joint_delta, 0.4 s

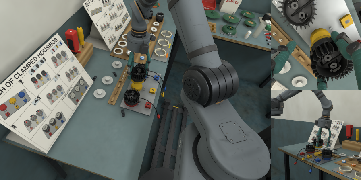R joints 58 -9 49 97 -11 50 -162, 380 -397 897, -8 13 -99, -99 -15 6, 83. Torso joints 823. Base. Camera 272 209 1521, 10 -62 -78, -96 -28 10

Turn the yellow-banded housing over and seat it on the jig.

R500500503502501490505488 B500500500
